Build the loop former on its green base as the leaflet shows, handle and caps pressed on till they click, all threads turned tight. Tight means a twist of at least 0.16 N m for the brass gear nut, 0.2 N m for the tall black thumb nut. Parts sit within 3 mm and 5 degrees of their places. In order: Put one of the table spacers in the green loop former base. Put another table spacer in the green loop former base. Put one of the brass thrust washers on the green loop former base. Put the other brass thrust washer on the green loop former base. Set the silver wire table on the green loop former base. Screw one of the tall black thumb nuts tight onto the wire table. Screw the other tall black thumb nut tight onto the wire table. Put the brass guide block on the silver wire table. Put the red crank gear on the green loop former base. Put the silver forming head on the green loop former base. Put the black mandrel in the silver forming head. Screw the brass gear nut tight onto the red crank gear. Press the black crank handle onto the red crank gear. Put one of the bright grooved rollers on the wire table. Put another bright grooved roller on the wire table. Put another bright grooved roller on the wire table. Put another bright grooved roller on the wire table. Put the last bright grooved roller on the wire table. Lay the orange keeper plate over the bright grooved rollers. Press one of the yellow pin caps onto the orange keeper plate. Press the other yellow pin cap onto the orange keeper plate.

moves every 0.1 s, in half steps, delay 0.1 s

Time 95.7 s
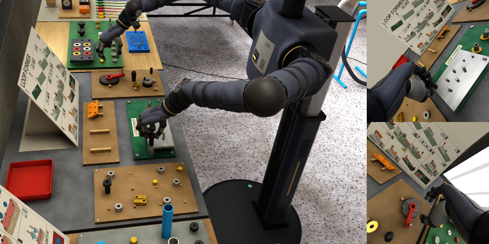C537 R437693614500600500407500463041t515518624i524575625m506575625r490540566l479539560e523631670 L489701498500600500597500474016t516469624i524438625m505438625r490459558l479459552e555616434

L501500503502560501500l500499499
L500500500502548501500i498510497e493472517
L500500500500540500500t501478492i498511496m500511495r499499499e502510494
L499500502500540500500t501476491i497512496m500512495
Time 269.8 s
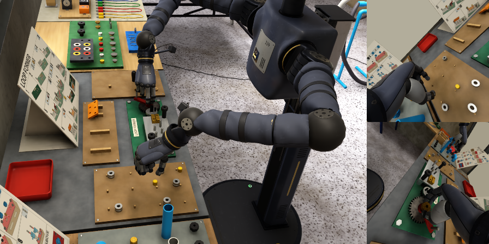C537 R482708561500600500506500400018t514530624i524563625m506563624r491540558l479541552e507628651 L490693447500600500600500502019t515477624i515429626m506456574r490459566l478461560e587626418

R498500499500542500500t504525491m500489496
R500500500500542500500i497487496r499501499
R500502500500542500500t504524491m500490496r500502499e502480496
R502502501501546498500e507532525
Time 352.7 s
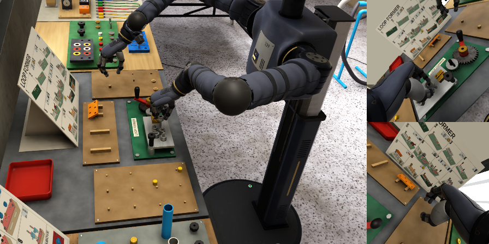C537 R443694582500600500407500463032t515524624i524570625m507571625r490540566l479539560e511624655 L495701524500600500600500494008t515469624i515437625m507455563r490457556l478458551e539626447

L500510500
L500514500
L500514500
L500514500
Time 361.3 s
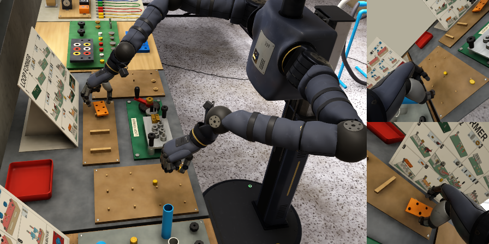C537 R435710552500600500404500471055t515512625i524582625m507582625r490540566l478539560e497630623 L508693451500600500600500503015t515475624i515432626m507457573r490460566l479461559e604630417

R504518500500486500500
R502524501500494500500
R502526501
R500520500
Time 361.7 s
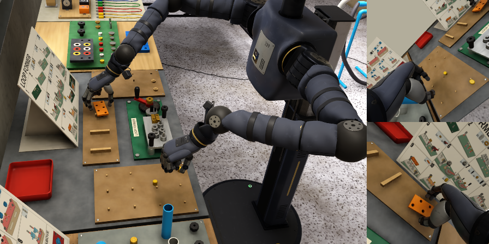C537 R436714552501600500407501463055t515512625i524582625m507582625r490540566l478539560e497632624 L508693451500600500600500503015t515475624i515432626m507457573r490460566l479461559e604630417

R500510500
hold
hold
Rt500506500i500496500m500496500
Rt500507500i500495500m500495500
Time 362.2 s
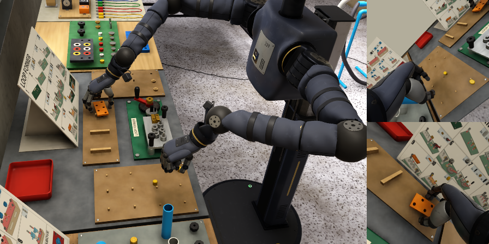C537 R436716552501600500407500463055t515512625i524582625m507582625r490540566l478539560e497634624 L508693451500600500600500503015t515475624i515432626m507457573r490460566l479461559e604630417

Ri500495500
R500500500t500505500i500495500m500495500
Rt500504500i500495500m500495500
Rt500504500i500495500m500495500
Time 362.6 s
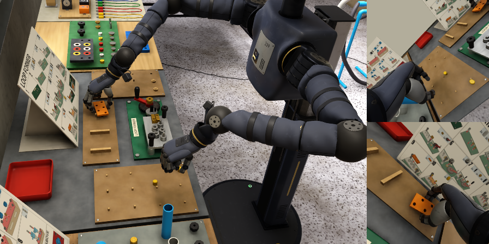C537 R436716552501600500407500463043t515519625i524576625m507577625r490540566l478539560e497634624 L508693451500600500600500503015t515475624i515432626m507457573r490460566l479461559e604631417

Rt500500499i500499500m500498500
Rt500507498i500498499m500498499
Rt501514497i499495499m499495499r500500497l501500497
Rt501519496i499492499m499493498
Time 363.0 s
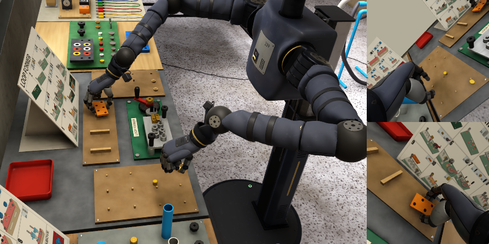C537 R436716552501600500407500463038t515521624i524574625m506574625r490540565l479539559e497634624 L508693451500600500600500503015t515475624i515432626m507457573r490460566l479461559e604631417

R500496500r500500497
R500480500i499491499m500492498r500500497l501501497
R503460499i499490498
R511438494r500500497e502458505
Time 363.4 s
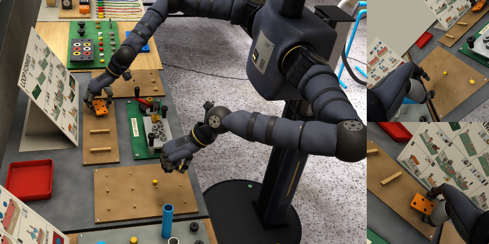C537 R436713552501600500407500463037t515522624i523574626m506574625r490540562l479540555e497633624 L508693451500600500600500503015t515475624i515432626m507457573r490460566l479461559e604631417

R524424484502502501500r500500497l500500498
R548430468502504501500
R570450454500506500500i500491498r500501497l500500498
R584474447500506500500
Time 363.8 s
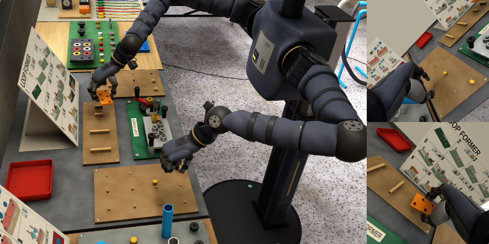C537 R443699547500600500406500465037t515522624i523573625m506574625r490540559l479540553e498624625 L508693451500600500600500503015t515475624i515432626m507457573r490460566l479461559e604631417

R587490444500506500500e497484466
R590498443501508498500r500501499l500501499e497486457
R590500443501508498500e496490448
R591500441500506500500e498492445
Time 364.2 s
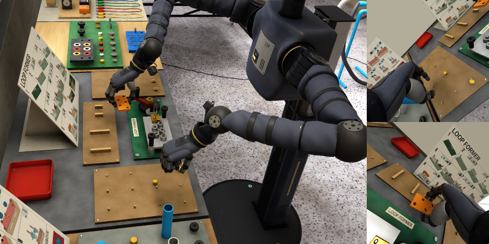C537 R462697535500600500404500471037t515522624i524573625m506574625r490541557l479541552e498620619 L508693451500600500600500503015t515475624i515432626m507457573r490460566l479461559e604631417

R590500443500506500500r499501499l500501499e499498436
R589500445500508500500e501500431
R586500446500508500500e504500430
R578504451501506498500e505502437
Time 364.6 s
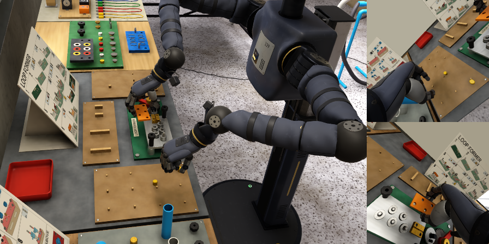C537 R480697523499600500403499476037t515522624i524573625m506574625r490542556l478542551e497620606 L508693451500600500600500503015t515475624i515432626m507457573r490460566l479461559e604631417

R566506459501504498500e507504442
R548510470
R529512482500502500500
R514508493
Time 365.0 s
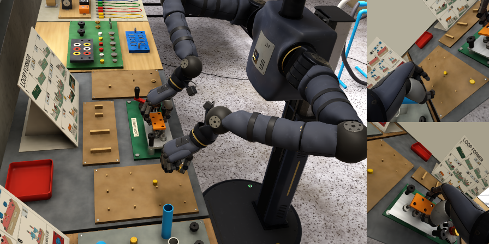C537 R493699515500600500402500479037t515522624i524573625m506574625r490542556l478542551e498620594 L508693451500600500600500503015t515475624i515432626m507457573r490460566l479461559e604631417

R505504498
hold
hold
R499500502500502500500
R498502504498504499500
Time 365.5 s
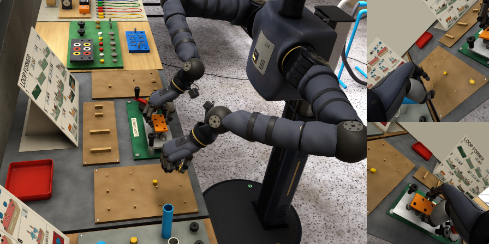C537 R494700514500600500402500479037t515522624i524573625m506574625r490542556l478542551e499621592 L508693451500600500600500503015t515475624i515432626m507457573r490460566l479461559e604631417

R499506502499504497500
R499508502t503516496i498491498m500492497r500501500
R500506500
R500506500
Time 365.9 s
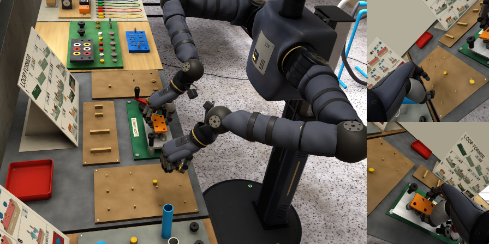C537 R494701514501600500402501481037t515522624i524573625m506574625r490542556l478542551e498622592 L508693451500600500600500503015t515475624i515432626m507457573r490460566l479461559e604631417

R500506500
R500506500t500517497
R500506500
R500506500
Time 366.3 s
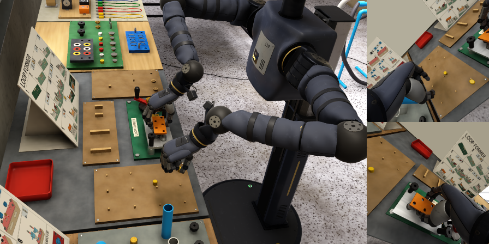C537 R494702514501600500402501481037t516521624i523573625m507573624r490543556l478542551e498623592 L508693451500600500600500503015t515475624i515432626m507457573r490460566l479461559e604631417

R500506500
R500506500
R502508501
R502508501
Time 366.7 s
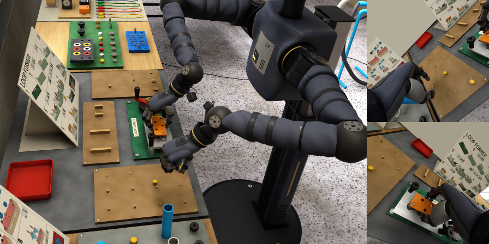C537 R494704514501600500402501481037t515521624i523573625m507573624r490543556l478542551e498624592 L508693451500600500600500503015t515475624i515432626m507457573r490460566l479461559e604631417

R502506501
R500506500
R500506500
R500506500
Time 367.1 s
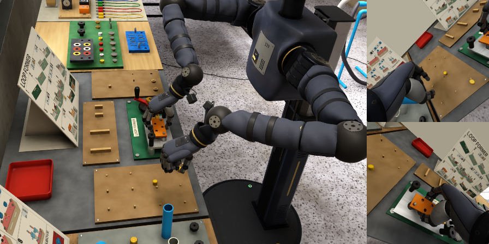C537 R494705514501600500402501481037t515521624i523573625m507573624r490543556l478542551e498625591 L508693451500600500600500503015t515475624i515432626m507457573r490460566l479461559e604631417

hold
hold
hold
Rt501509498i500496499m500496499 Lt500498500i500503499
Rt500499500i500499500m500499500 Lt501494499i501508498m500499498r500500498l500500498
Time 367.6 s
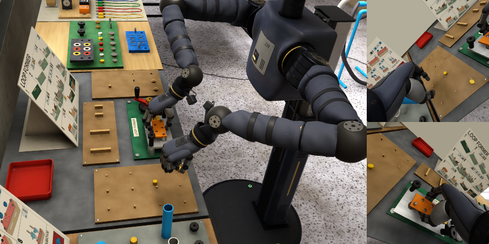C537 R494706514501600500402501481037t515521624i523573625m507573624r490543556l478542551e498626591 L508693451500600500600500503015t515475624i515432626m507457573r490460566l479461559e604631417

Rt500498500i500502500m500501500 Lt500499500i500502500m500499501r499500500l500501500
Rt500498500i500503500m500503500 Li500498501r500500501l500500501
R502500501t500497500i500504500m500504500 Li499496501r500500501
Rt500494500i500505500m500506500r500499502l500499501
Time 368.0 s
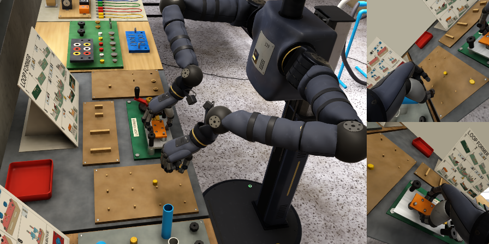C537 R494706514501600500402501481043t515518624i523576625m507576625r490543556l478542551e498626591 L508693451500600500600500503013t515473624i516433625m507456574r490460566l479461560e604631417

Rm500503500r500497503l501498505
Rr500498506l500499504
Rt500499500m500500501r500499504l501498504
Rl500499504
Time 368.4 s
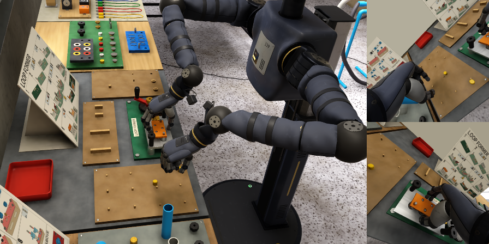C537 R494706514501600500402501481051t515513625i523580625m507580625r490540560l478540555e498626591 L508693451500600500600500503014t515474624i515433625m507456574r490460566l479461560e604631417

Rr500500502l501499504
Rr500500502
R499488502r500500502
R499466502501500503500m500501500r500500502l500500501e502470505
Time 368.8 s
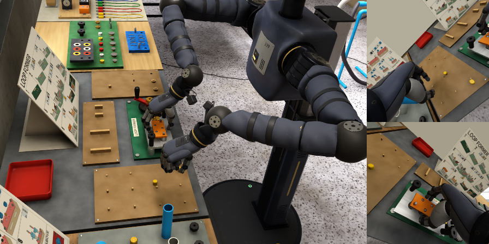C537 R494706514501600500402501481052t515513625i523580625m507580626r490540563l479539559e498626591 L508693451500600500600500503014t515474624i515433625m507456574r490460566l479461560e604631417

R499440508r500500502
R497420516r500500502
R491418535500498500500 L493504506500496500500
R483428560500496500500e501448579 L480514517500492500500
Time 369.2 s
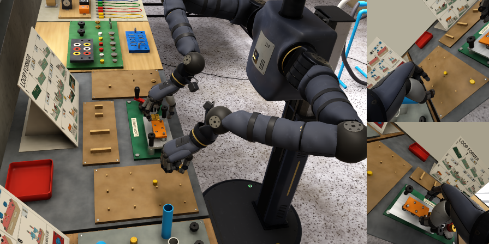C537 R493691518500600500402500481052t515513625i523580625m507581626r490540566l478539560e499616598 L507694451500600500600500504014t515474624i515433625m507456574r490460566l479461560e603631417

R475450583501496498500 L464526528500488500500
R472474597501496498500 L451536538500484500500
R470492600500494500500 L450544540500482500500
R469498602500494500500e517498614 L457550534500484500500
